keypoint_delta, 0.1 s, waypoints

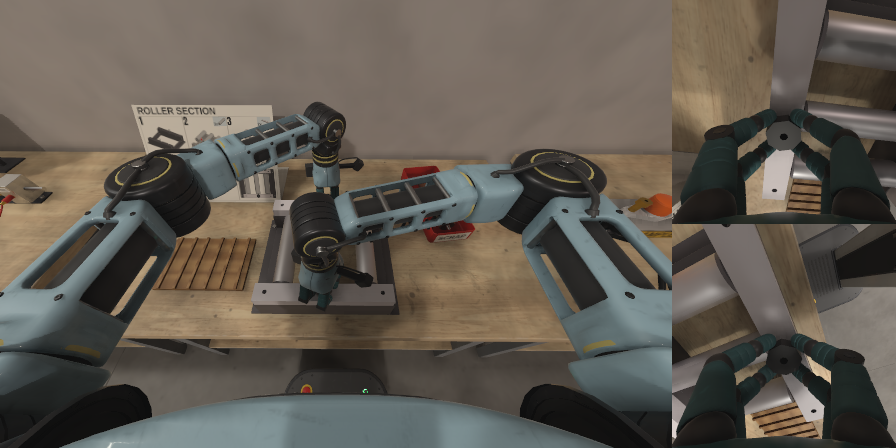R -27 459 178, 0 100 0, -38 0 -93, 14, tips 19 -16 129, 19 15 129, -19 16 130, -19 -15 129. L -25 459 434, 0 100 0, 11 0 -99, 13, tips 19 14 130, 19 -16 130, -19 -15 130, -19 14 131. Base. Head 0 53. Camera 583, 0 80 60, 100 0 0

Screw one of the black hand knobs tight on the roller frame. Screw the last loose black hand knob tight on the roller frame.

R499499500504500481496500520t500504499i500494498m500493498r500506498 L501499500487500516512500486t499492497i500515494m500514494r500486494 B500500500 E498499
